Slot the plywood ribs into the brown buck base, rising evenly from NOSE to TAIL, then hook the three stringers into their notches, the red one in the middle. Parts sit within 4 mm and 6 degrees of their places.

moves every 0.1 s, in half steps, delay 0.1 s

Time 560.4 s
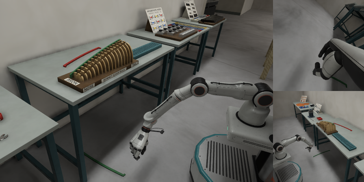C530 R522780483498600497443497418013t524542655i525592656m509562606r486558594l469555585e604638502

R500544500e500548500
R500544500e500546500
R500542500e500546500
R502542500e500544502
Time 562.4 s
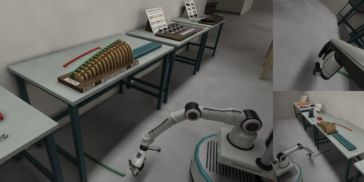C530 R522826483498600497443497418013t524542655i525592656m509562606r486558594l469555585e604685502

hold
hold
hold
hold
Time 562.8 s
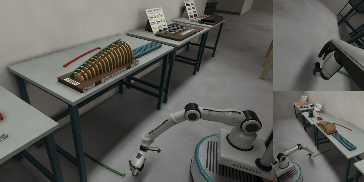C530 R522827483498600497443497418013t524542655i525592656m509562606r486558594l469555585e604686502

R502500500
B504500500
B512500500
B522500500
B533500500
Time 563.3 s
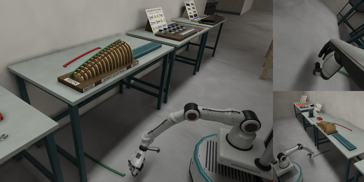C530 R520827484498600497443497418013t524542655i525592656m509562606r486558594l469555585e602686503

B542500500
B550500501
B556500501
B561500500
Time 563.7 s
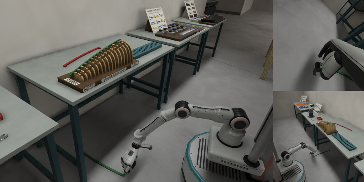C530 R503827490498600497443497418013t524542655i525592656m509562606r486558594l469555585e586687509

B565500500
B566500501
B565500501
B563499500
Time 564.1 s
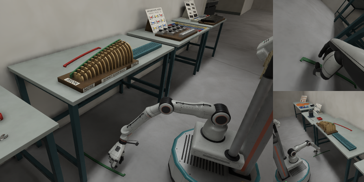C530 R477827500498600497443497418013t524542655i525592656m509562606r486558594l469555585e559687519

B560499500
B556500500
B547500500
B538500500
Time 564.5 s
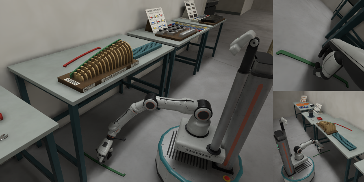C530 R452827510498600497443497418013t524542655i525592656m509562606r486558594l469555585e534687529

B530500500
B521500500
B510500501
hold
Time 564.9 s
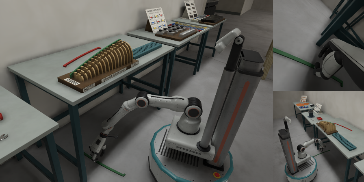C530 R439827515499600497443497418013t524542655i525592656m509562606r486558594l469555585e522686534

hold
hold
hold
R500518504
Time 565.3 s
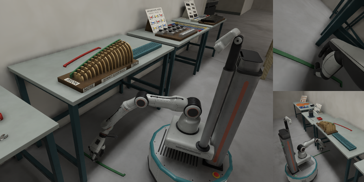C530 R439827515498600497443497418013t524542655i525592656m509562606r486558594l469555585e521686533

R498540506
R500554508500498500500
R498554508500498502500
R498544504
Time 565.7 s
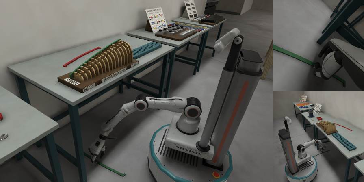C530 R438835516499600497444497417013t524542655i525592656m509562606r486558594l469555585e522695534

R498528500
R498512500
R500504500
hold
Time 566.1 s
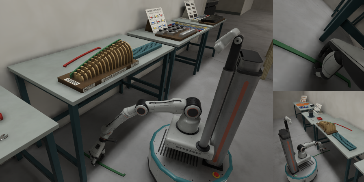C530 R438842516498600497444497417013t524542655i525592656m509562606r486558594l469555585e523704534

hold
hold
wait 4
R500500500
R500504500
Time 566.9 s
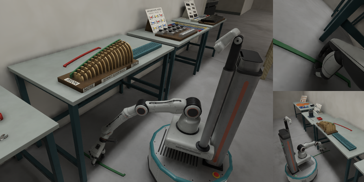C530 R438843516498600497444496417013t524542655i525592656m509562606r486558594l469555585e523704534

R500508500
R500510500
R500510500
R502508500
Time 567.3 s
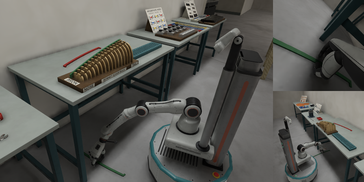C530 R438844516498600497444496417013t524542655i525592656m509562606r486558594l469555585e523707534

R500506500
R500506500
R500504500
R500502500
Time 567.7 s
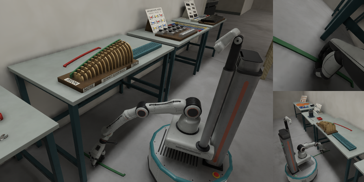C530 R438847516498600497444497417013t524542655i525592656m509562606r486558594l469555585e524710534

R500504500
R500498500
hold
hold
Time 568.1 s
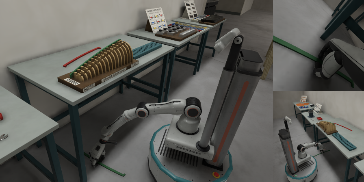C530 R438847516498600497444497417013t525542654i525591656m509562606r486558594l469555585e524710534

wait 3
R502500500t500502500
R502500502t500506500i501496500
hold
Rt500504500i500496500
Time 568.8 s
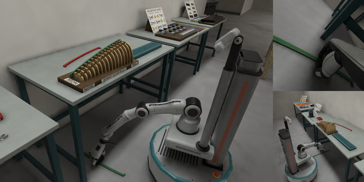C530 R438847516498600497444497417008t524546654i525589656m509562606r486558594l469555585e524710534

Ri500496500
Rt500501500i500496500
Rt500502500i500496500
Rt500503500i500495500
Rt500503500
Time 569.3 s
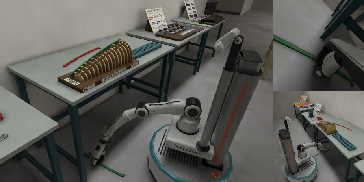C530 R438847516498600497444496417004t524548655i525585656m509561605r486558594l469555585e524710534

Rt500499500i500499500
Rt501504497i501495497m500500498r500500498l501500498
Rt501510495i502490495m500499495r500500496l501501496
Rt502514493i503487493r500500496
Ri502488494m500500495r500500496l501501496
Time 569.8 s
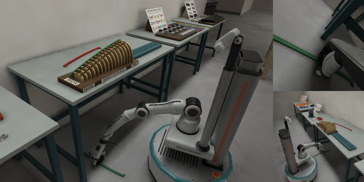C530 R438847516498600497444496417001t525549653i526583656m509561602r486558591l470556582e524710534

Rt501514494i502487494m500500495r500500496l501501496
Rt501514495r500501496
Rm500500496r500501496l500501497
Rm500500496r500501496l500501497
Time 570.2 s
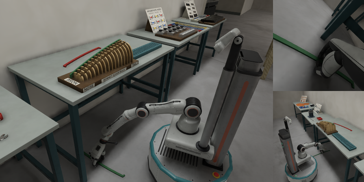C530 R438847516498600497444496417001t525550654i526583656m509561596r486558586l470557578e524710534

hold
Rm500501496r500501496l500501497
hold
hold
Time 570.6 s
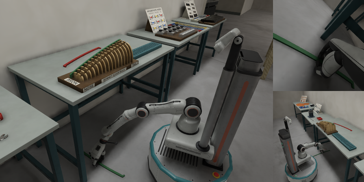C530 R438847516498600497444496417001t525550654i526583656m509562591r486559581l469559574e524710534

R500492500m500502498r499502498l500501499
R500482500
R500476500
R502474500
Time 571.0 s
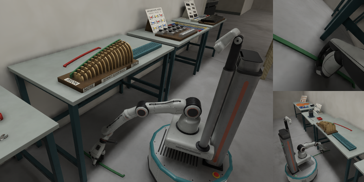C530 R438845516498600497444496417002t525550654i526583656m509564589r486560580l469560573e524708534

R500470500
R500466500
R500466500
R500468500
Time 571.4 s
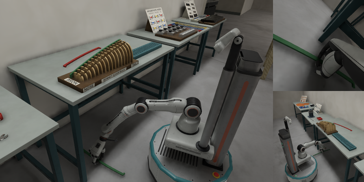C530 R438839516497600497444496417002t525550654i526583656m509564589r486561579l469560573e522700534

R500472500
R502478500
hold
R500494500
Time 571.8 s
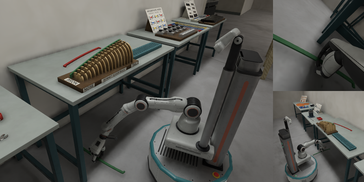C530 R438834516498600497444496417002t525550654i526583656m509564589r486561579l469560573e522694534

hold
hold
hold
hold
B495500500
